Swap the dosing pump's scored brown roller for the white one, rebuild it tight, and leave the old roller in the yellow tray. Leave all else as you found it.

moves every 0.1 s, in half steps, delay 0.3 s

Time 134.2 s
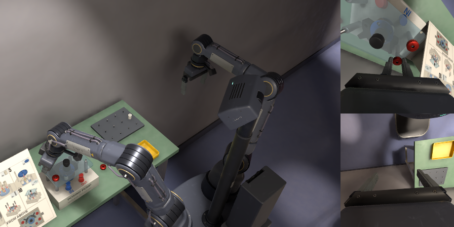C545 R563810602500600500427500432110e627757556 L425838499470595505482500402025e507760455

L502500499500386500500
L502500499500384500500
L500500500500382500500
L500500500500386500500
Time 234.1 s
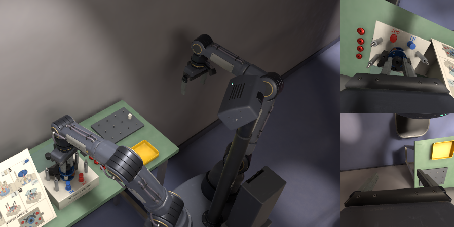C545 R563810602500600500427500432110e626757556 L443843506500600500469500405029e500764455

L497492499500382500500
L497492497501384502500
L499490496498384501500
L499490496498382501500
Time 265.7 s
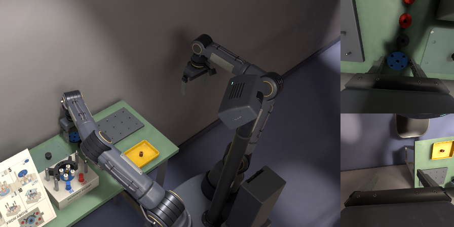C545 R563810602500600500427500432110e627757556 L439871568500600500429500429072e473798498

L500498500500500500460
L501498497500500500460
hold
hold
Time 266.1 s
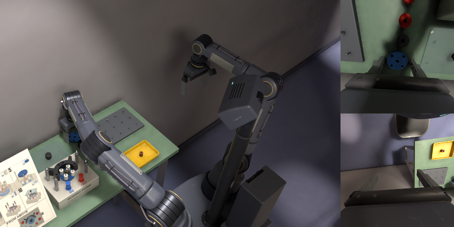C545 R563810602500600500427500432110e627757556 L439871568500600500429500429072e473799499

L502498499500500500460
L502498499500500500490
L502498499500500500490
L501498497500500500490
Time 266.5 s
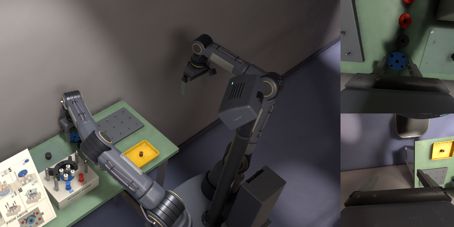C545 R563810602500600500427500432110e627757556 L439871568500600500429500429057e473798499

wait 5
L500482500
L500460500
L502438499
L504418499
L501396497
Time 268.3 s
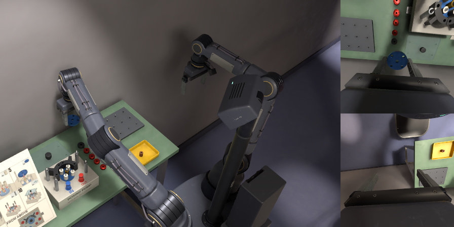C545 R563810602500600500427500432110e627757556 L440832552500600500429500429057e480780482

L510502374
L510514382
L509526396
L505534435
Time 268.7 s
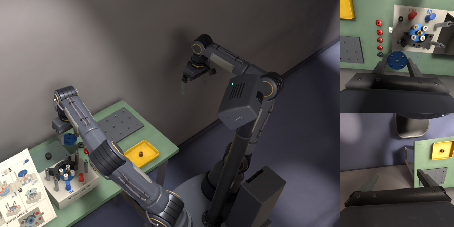C545 R563810602500600500427500432110e627757556 L442832525500600500430500429057e490769459

L502536468
L501522491
hold
hold
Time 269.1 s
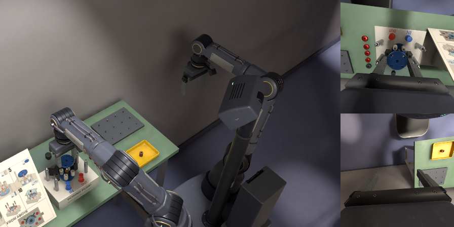C545 R563810602500600500427500432110e626757556 L443838506500600500430500429057e497766451

hold
hold
L501506497
L501516497500502500500
L502520499
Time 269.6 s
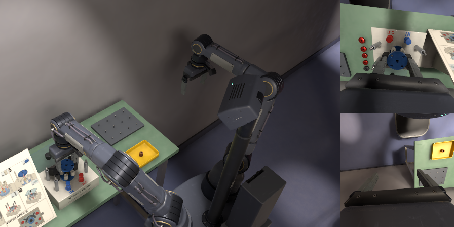C545 R563810602500600500427500432110e627757556 L443840506500600500430500429057e497766451

L502520499
L502520499
L502518499
hold
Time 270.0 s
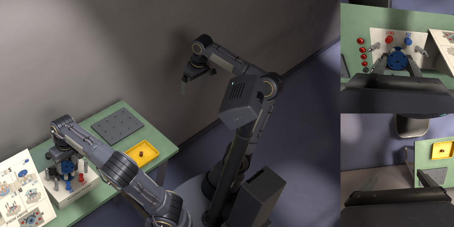C545 R563810602500600500427500432110e627757556 L443844506500600500429500429057e496766451

L502502499
hold
hold
L502500499500500500513
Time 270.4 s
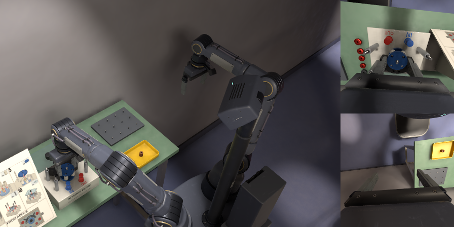C545 R563810602500600500427500432110e627757556 L443847506500600500429500429057e495767451

hold
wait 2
L501488497
L501472497
L503452508500500500472
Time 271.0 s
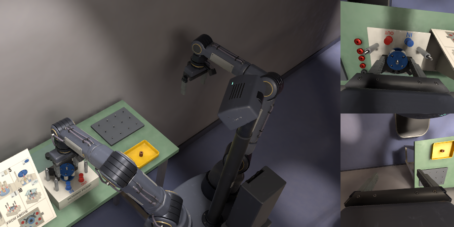C545 R563810602500600500427500432110e627757556 L443847506500600500429500429070e495767451

L503436522
L507438552e482508517
L511456589
L514478616
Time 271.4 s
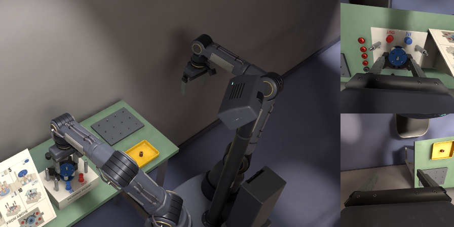C545 R563810602500600500427500432110e627757556 L443837508500600500429500429064e497766452

L514492626
L516502626
L515512624
L513538606
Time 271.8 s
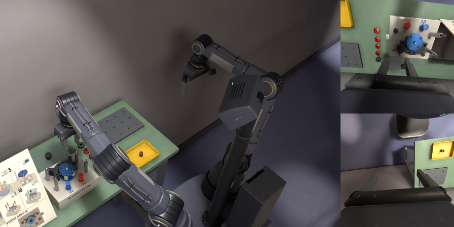C545 R563810602500600500427500432110e627757556 L445831531500600499429500429042e487771465

L509574577
L507600544
L503610516e474534511
L500594500
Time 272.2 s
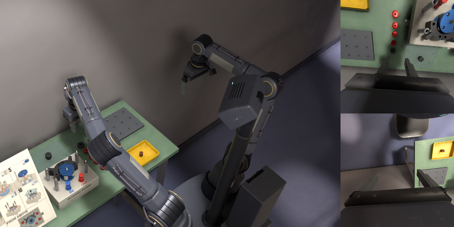C545 R563810602500600500427500432110e627757556 L448840554500600499429499429042e481780483

L499566496
L501536497
hold
L501502497
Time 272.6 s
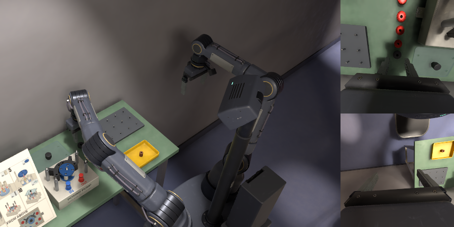C545 R563810602500600500427500432110e627757556 L448861557500600499429500429042e476786485

hold
L501498497
hold
hold
L501498497
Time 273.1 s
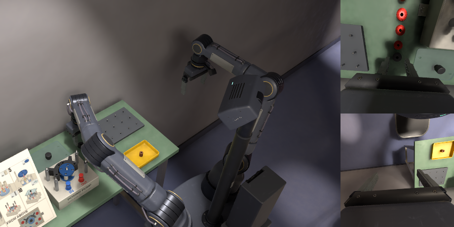C545 R563810602500600500427500432110e627757556 L448863557500600500429500429042e476786485

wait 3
L502512499
L502528499
L502536499
L502532499
L502518499
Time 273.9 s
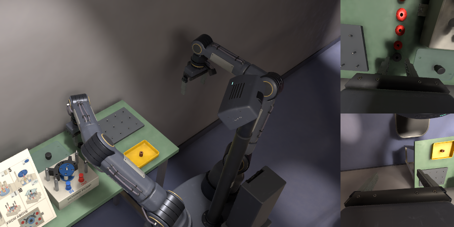C545 R563810602500600500427500432110e627757556 L448865557500600500429500429042e475787486

hold
hold
L501498497500500500460
L501498497500500500460
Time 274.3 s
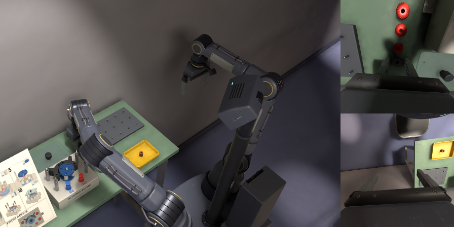C545 R563810602500600500427500432110e627757556 L448870557500600500429500429042e474788486

L500498500500500500460
L500498500500500500467
hold
hold
hold
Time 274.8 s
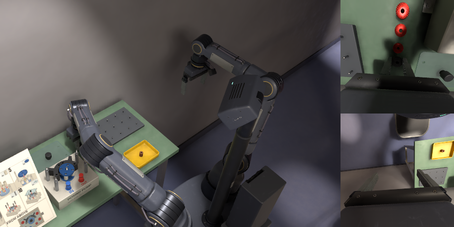C545 R563810602500600500427500432110e627757556 L448870557500600499429500429029e474789486

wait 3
L502482499
L502462499501494502500
L502442499501470502500
L501428497500442500500
L501410497500420500500e523472500
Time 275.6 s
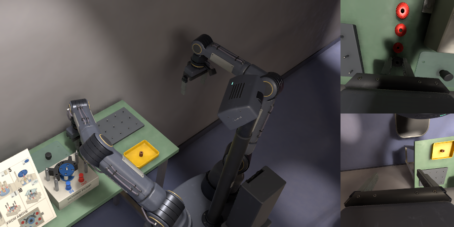C545 R563810602500600500427500432110e627757556 L448868557500600499430500429029e475787486

L501396496500404500500e525470500
L500394483500396500500e532466493
L498404463500394500500
L493428430500394500500
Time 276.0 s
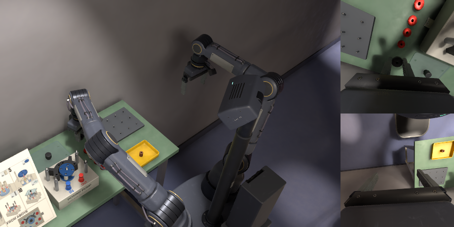C545 R563810602500600500427500432110e627757556 L448850557500600500471500404029e481780485

L490458404500396500500
L490482391500396500500
L490494391499396498500
L490500389499394498500
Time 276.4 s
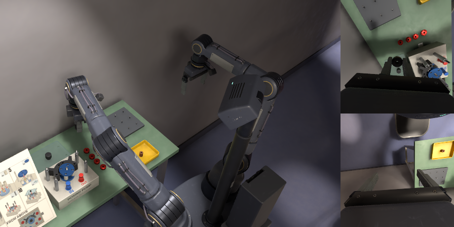C545 R563810602500600500427500432110e627757556 L447833545500600500549500413029e489771476

L490504391500398500500
L492514397500400500500
L494526415500412500500
L495532447498434501500
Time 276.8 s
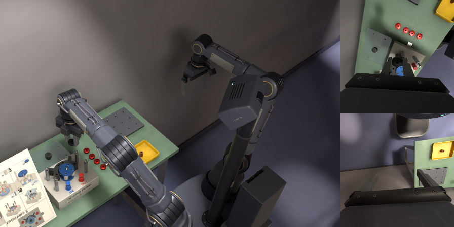C545 R563810602500600500427500432110e627757556 L444832521500600500597500474029e498764462

L497532473498454501500
L501518491500476500500
L503504497500494500500
hold
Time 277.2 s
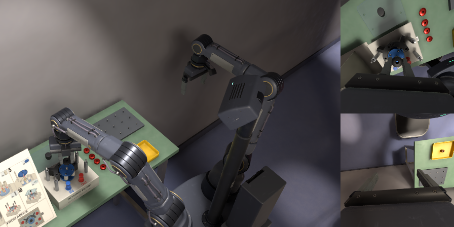C545 R563810602500600500427500432110e626757556 L443838506500600500595500532029e502762458

hold
hold
hold
hold
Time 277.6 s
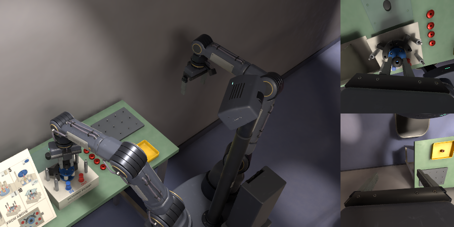C545 R563810602500600500427500432110e627757556 L443839506500600500592500538029e502762458

L500500500
hold
L502498499
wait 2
L502506499
L503514501
L502518499
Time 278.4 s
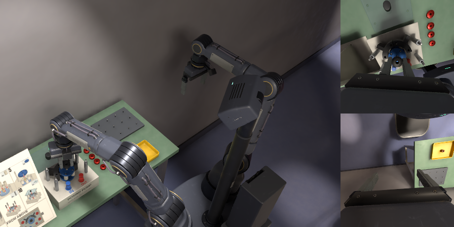C545 R563810602500600500427500432110e627757556 L443839506500600500593500538029e502762458

L502516499
L502510499
hold
hold
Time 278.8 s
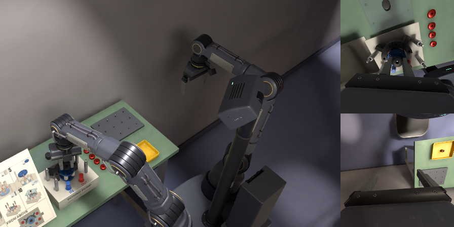C545 R563810602500600500427500432110e627757556 L443843506500600500593500538029e501762458

L501502497500548500500e493506492
L501502497500598500500
L501502497500614500500
L501502497500618500500
L501502497500616500500
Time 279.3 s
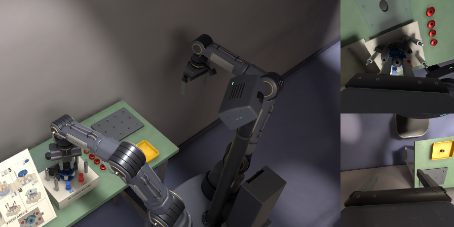C545 R563810602500600500427500432110e627757556 L443843506500600500599500514029e500763457

L499502498500616500500
L499502498500616500500
L499502498501618502500
L499502498501618502500
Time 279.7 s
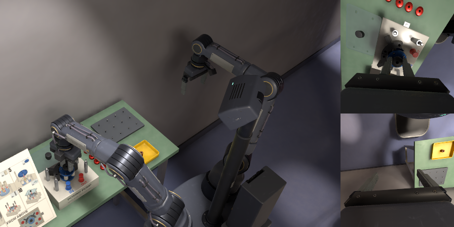C545 R563810602500600500427500432110e626757556 L443843506500600500574500433029e500764456

L497502499500616500500
L498502501500618500500e488508489
L498502501503618501500
L498502501503618501500
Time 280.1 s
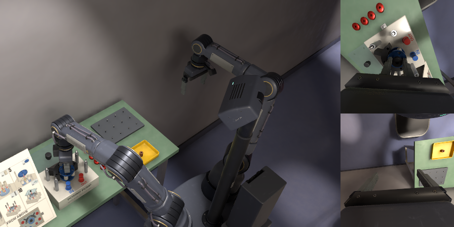C545 R563810602500600500427500432110e626757556 L443843506500600500496500400029e499764455

L498502501502618499500
L499502503502620499500
L499502503502616499500
L501502502502618499500
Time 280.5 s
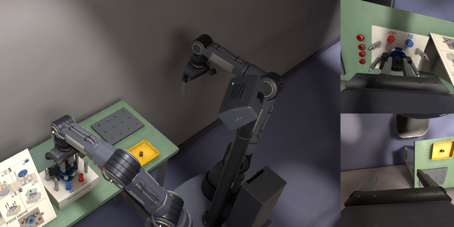C545 R563810602500600500427500432110e626757556 L443843505500600499421500439029e497766453

L501502502502616499500
L501502504502618499500e487510487
L503502503502618499500
L503502503502620499500
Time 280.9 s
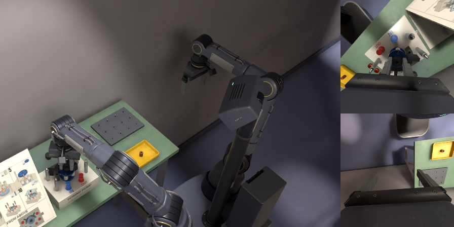C545 R563810602500600500427500432110e626757556 L443843505500600499401500512029e496766451

L503502501501616497500
L504502501501616497500
L504502501500610500500
L504502501500568500500
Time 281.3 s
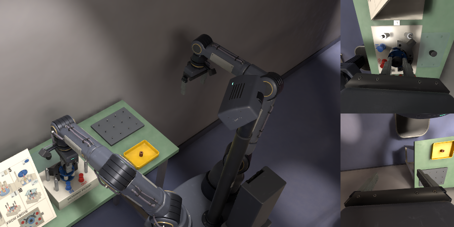C545 R563810602500600500427500432110e626757556 L442843506499600500455500589029e494768449

L504502501499528498500
hold
hold
L504502499500500500510
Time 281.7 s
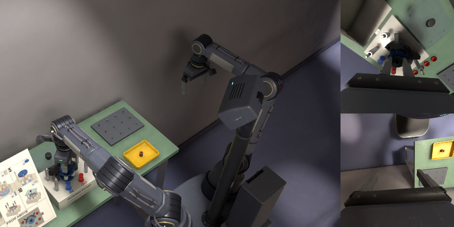C545 R563810602500600500427500432110e626757556 L442843506500600500514500599029e493769448

L504502499500500500508
hold
hold
L502498499500492500500
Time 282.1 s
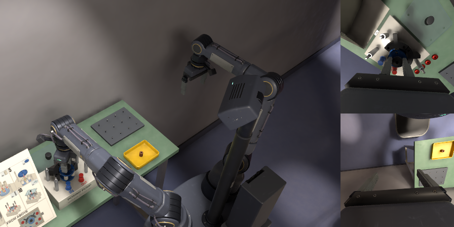C545 R563810602500600500427500432110e627757556 L442843506500600500517500599029e493769448

L502498499500452500500
L502498499500408500500
L502498499500386500500
L502496499500384500500e504496505
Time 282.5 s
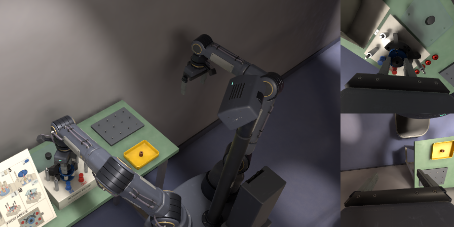C545 R563810602500600500427500432110e627757556 L443844506500600500510500599037e493769448

L502498499500386500500
L502500499500384500500
L502498499500382500500
L502498499500384500500
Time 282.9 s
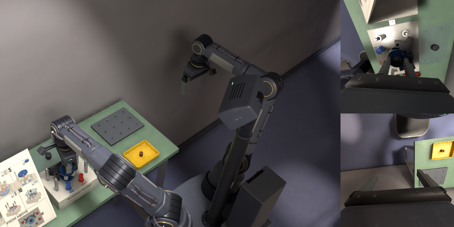C545 R563810602500600500427500432110e627757556 L443844506500600500433500574037e495767450

L502498499500384500500
L502498499500382500500
L502498499500384500500
L502498499500382500500
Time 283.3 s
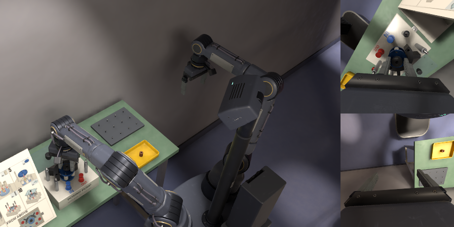C545 R563810602500600500427500432110e627757556 L443844506500600500400500495037e497766452

L502498499500384500500
L501498497500386500500
L502498499500384500500e501500502
L502498499500382500500
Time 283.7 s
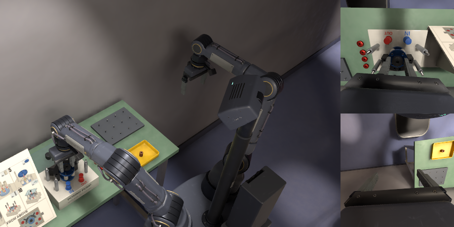C545 R563810602500600500427500432110e627757556 L443844506500600500440500420037e498765454

L501500497500386500500
L502498499500384500500
L502498499500384500500
L502498499500384500500
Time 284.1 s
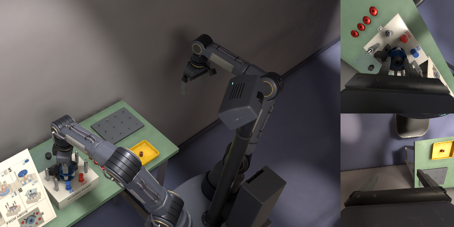C545 R563810602500600500427500432110e627757556 L443844506500600500523500403037e499764455

L502498499500384500500
L502498499500382500500
L502498499500386500500
L502498499500394500464
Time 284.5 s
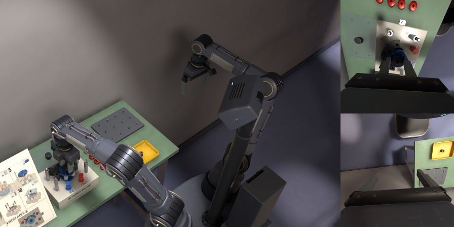C545 R563810602500600500427500432110e627757556 L443843506500600499590499456037e500763457

L501498497501432502500
L501500497
L502500499500498500500
L502498499
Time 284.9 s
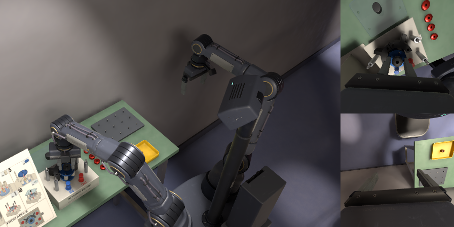C545 R563810602500600500427500432110e627757556 L443843506500600500594500534037e501763458

L502498499500500500500
L502498499500508500500
L502498499500548500500
L502498499500592500500
